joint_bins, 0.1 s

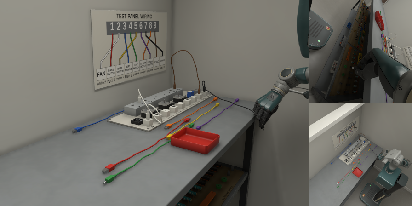R joints -44 39 29 102 91 -64 -110, 252 -391 -28, 28 -8 -96, 27 96 0, 3, tips 15 33 125, 16 57 126, 6 44 74, -10 40 66, -22 39 59. Torso joints 780. Base. Camera 13 854 399, 51 -81 -28, -85 -53 1

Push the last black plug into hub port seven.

128 128 128 128 128 128 128 1 128 130 128 128 127 128 128 128 128 128 128 128 128 128 128 128 128 128 128
